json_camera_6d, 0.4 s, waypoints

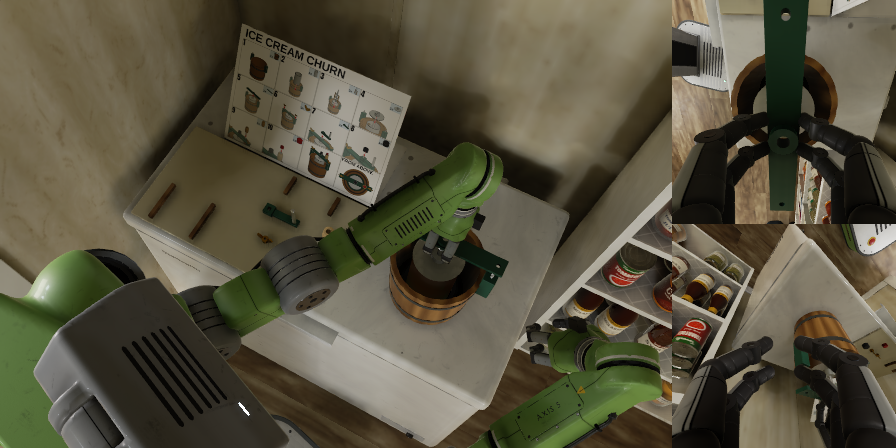R 373 196 1118, -9 -2 100, -98 18 -8, 22, tips 18 -19 147, 18 19 147, -18 19 147, -18 -19 147. L 207 30 1211, 0 43 90, 48 -79 38, 27, tips 19 21 145, 18 -22 145, -18 -22 145, -18 21 145. Base. Camera 1370, 0 -43 -90
{"right": {"position": [0.373, 0.196, 1.118], "rotation": [0.173, 0.984, 0.035, -0.981, 0.176, -0.085], "gripper": 0.022, "thumb": [0.018, -0.019, 0.147], "index": [0.018, 0.019, 0.147], "middle": [-0.018, 0.019, 0.147], "ring": [-0.018, -0.019, 0.147]}, "left": {"position": [0.207, 0.030, 1.211], "rotation": [-0.875, -0.437, 0.205, 0.483, -0.788, 0.381], "gripper": 0.027, "thumb": [0.019, 0.021, 0.145], "index": [0.018, -0.022, 0.145], "middle": [-0.018, -0.022, 0.145], "ring": [-0.018, 0.021, 0.145]}, "base": [0.000, 0.000, 0.000]}

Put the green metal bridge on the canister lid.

{"right": {"position": [0.373, 0.196, 1.118], "rotation": [0.174, 0.984, 0.035, -0.981, 0.176, -0.083], "gripper": 0.022, "thumb": [0.018, -0.019, 0.147], "index": [0.018, 0.019, 0.147], "middle": [-0.018, 0.019, 0.147], "ring": [-0.018, -0.019, 0.147]}, "left": {"position": [0.207, 0.042, 1.237], "rotation": [-0.876, -0.438, 0.203, 0.483, -0.789, 0.379], "gripper": 0.012, "thumb": [0.019, -0.008, 0.130], "index": [0.018, 0.021, 0.119], "middle": [-0.018, 0.021, 0.121], "ring": [-0.018, -0.021, 0.121]}, "base": [0.000, 0.000, 0.000]}
